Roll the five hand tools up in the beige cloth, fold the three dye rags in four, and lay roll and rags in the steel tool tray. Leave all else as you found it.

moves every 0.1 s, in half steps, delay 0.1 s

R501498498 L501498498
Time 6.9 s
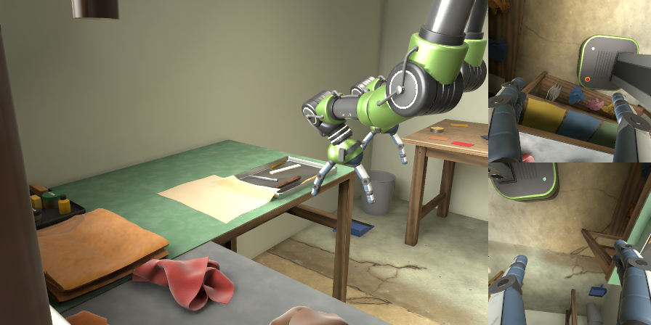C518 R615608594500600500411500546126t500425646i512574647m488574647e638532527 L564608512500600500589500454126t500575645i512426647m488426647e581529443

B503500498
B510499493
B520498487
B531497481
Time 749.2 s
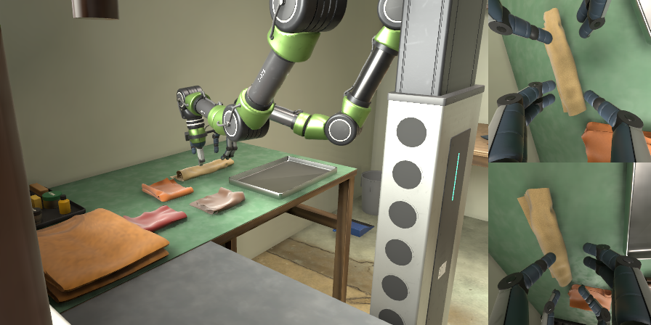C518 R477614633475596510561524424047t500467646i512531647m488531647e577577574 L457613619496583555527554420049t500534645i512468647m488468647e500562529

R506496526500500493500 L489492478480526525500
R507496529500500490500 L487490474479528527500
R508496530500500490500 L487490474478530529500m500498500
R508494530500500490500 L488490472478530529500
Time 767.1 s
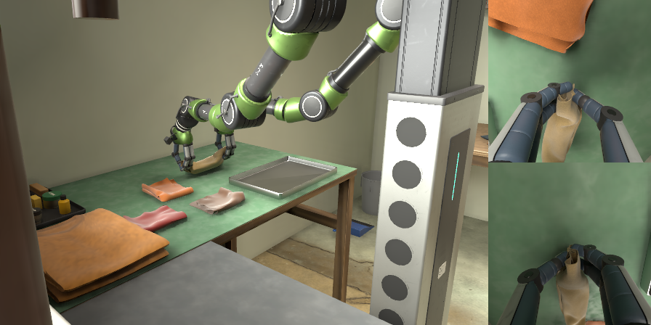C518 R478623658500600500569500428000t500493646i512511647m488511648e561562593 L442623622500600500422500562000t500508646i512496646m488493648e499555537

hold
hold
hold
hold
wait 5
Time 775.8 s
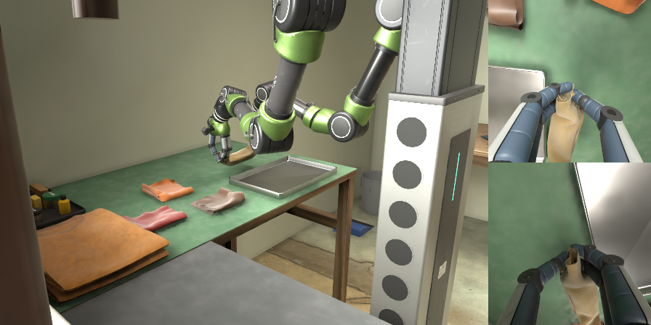C518 R512614655500600500557500418000t500493646i512511647m488511648e583577582 L477614618500600500425499566000t500508646i512496646m488493648e517570524

R544496496 L546496493501504498500
R543496493500504500500 L546496493
R543498493500506500500 L544498492
R542498492500506500500 L544500492498502499500
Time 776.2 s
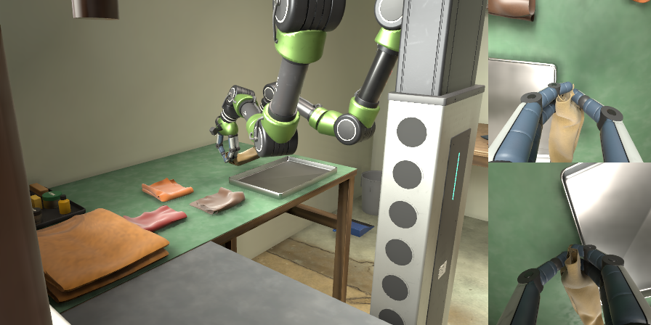C518 R519614654500600500555500417000t500493646i512511647m488511648e588579579 L484614617500600501426500567000t500508646i512496646m488493648e520572522

R543502491500506500500 L543502491500502500500
R543502491500506500500 L544502489500504500500
R543504491500506500500 L542504488
R540504491500506500500 L542504488500504500500
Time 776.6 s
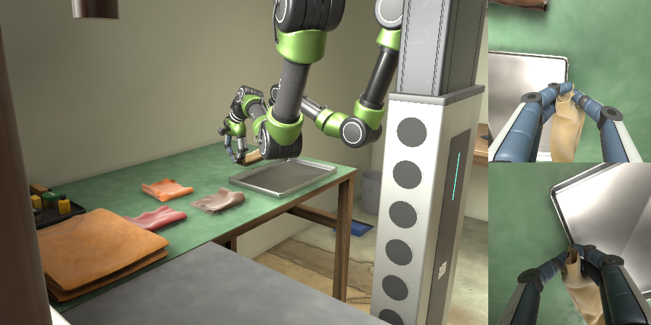C518 R526614653500600500552500415000t500493646i512511647m488511648e592580576 L491614616500600500427500568000t500508646i512496646m488493648e523573520

R540506491 L541506490
R535510492500504500500 L537512489
R530518492 L531518490500502500500
R520526492 L520526492
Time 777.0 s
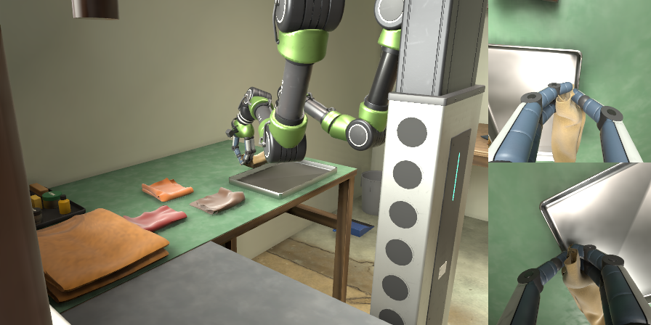C518 R533616652500600500550500413000t500493646i512511647m488511648e596582573 L498616614500600500428500569000t500508646i512496646m488493648e526575518

R513530495501502498500 L513530495
R508528496 L508528496
R505520496 L505520496
L502510497
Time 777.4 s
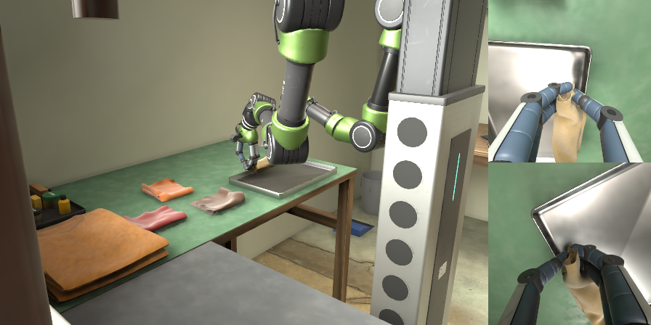C518 R536620651500600500549500413000t500493646i512511647m488511648e598582571 L501621614500600500428500570000t500508646i512496646m488493648e527575516

hold
L501500496
hold
hold
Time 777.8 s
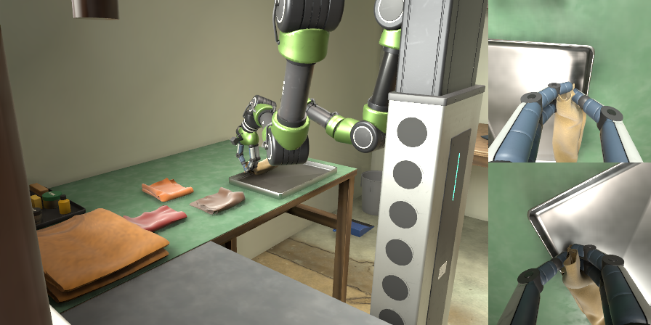C518 R536622651501600500549500413000t500493646i512511647m488511648e598582570 L501622614500600500428500570000t500508646i512496646m488493648e527576516

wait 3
R499498497
L498496496
hold
hold
L499498497
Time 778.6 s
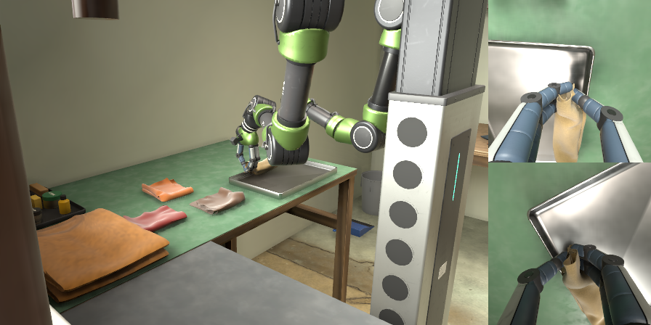C518 R536622651500600500549500413000t500493646i512511647m488511648e598582570 L501622613500600500428500570000t500508646i512496646m488493648e527576516

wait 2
L501498498
R501500498 L501500498
R501504498 L502504497
R502506497 L502508497
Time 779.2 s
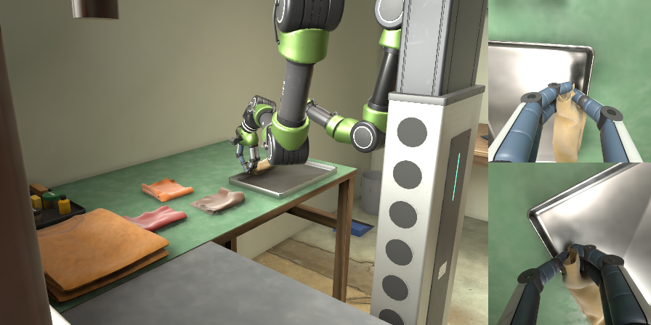C518 R536622651500600500549500413000t500493646i512511647m488511648e598582570 L501622613500600500428500570000t500508646i512496646m488493648e527576516

R503508495 L503510495
R503510495 L502512494
R503510495 L502512494
R503510495 L502512494
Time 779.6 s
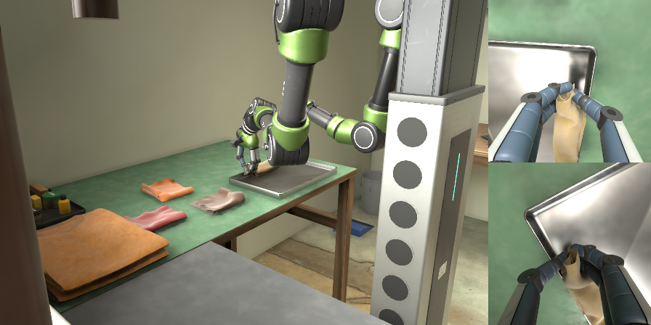C518 R536624651500600500549500413000t500493646i512511647m488511648e599582570 L501624613500600500428500570000t500508646i512496646m488493648e527576515

R503510495 L503510495
R503512495501500503500 L503512495
R503512495 L503512495
R503512495 L502512494
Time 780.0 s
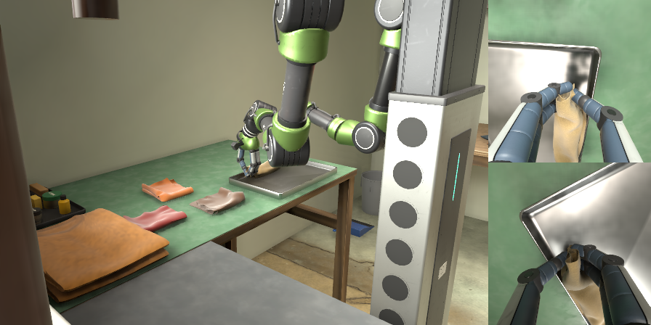C518 R537626650500600500549500413000t500493646i512511647m488511648e600583569 L502627612500600500428500570000t500508646i512496646m488493648e527576515

R503512495500500500500 L502512494
R503512495 L501510496
R502508497 L502508497
R502504497 L502506497
